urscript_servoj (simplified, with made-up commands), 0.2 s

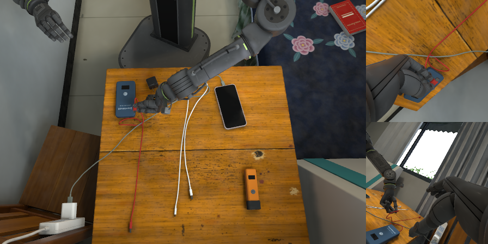R joints 5 30 -14 120 96 -47 -43, 434 -51 863, 18 77 -61, 38 52 77, 81, tips 13 -8 104, 18 85 105, 3 86 106, -11 87 102, -24 85 87. L joints 58 66 -85 102 98 -35 135, 506 205 735, 41 -88 -23, 6 -23 97, 0, tips 13 -34 104, 20 -46 106, 5 -44 104, -9 -35 47, -18 -36 43. Torso joints 604. Base. Camera 744 495 1551, -30 -15 -94, -45 89 0
right: servoj([0.0937, 0.5163, -0.2385, 2.0937, 1.6731, -0.8144, -0.7490])
right: rq_move(0)
right: set_thumb([0.013, -0.008, 0.104])
right: set_index([0.018, 0.085, 0.105])
right: set_middle([0.003, 0.086, 0.106])
right: set_ring([-0.011, 0.087, 0.102])
right: set_little([-0.024, 0.085, 0.087])
left: servoj([1.0060, 1.1492, -1.4824, 1.7748, 1.7176, -0.6116, 2.3482])
left: rq_move(255)
left: set_thumb([0.013, -0.034, 0.104])
left: set_index([0.020, -0.046, 0.106])
left: set_middle([0.005, -0.044, 0.104])
left: set_ring([-0.009, -0.035, 0.047])
left: set_little([-0.018, -0.036, 0.043])
set_torso([0.604])
set_base([0.000, 0.000, 0.0000])

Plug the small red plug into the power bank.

right: servoj([0.1233, 0.5137, -0.2674, 2.0743, 1.6586, -0.8342, -0.7639])
right: set_thumb([0.013, -0.009, 0.105])
right: set_index([0.018, 0.087, 0.105])
right: set_middle([0.003, 0.087, 0.106])
right: set_ring([-0.011, 0.089, 0.102])
right: set_little([-0.024, 0.086, 0.086])
left: servoj([1.0048, 1.1560, -1.4787, 1.7736, 1.7288, -0.6152, 2.3352])
left: set_thumb([0.019, -0.072, 0.078])
left: set_index([0.014, -0.023, 0.093])
left: set_middle([0.003, -0.027, 0.093])
set_base([0.000, 0.000, -0.0001])
